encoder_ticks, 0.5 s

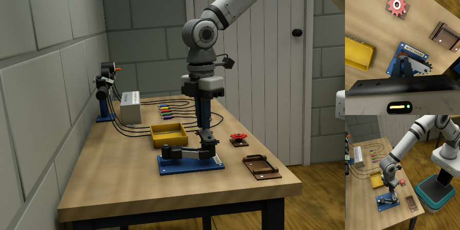R joints 0 46 79 -1 55 -15, 700 0 91, 0 -1 -100, -27 96 -1, 7. Torso joints 489. Camera 1099 828 352, -35 -91 -25, -93 37 -7
2046,2567,2945,2041,2679,1878,7,489

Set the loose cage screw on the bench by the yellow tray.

2050,2554,2950,2040,2680,1836,0,489
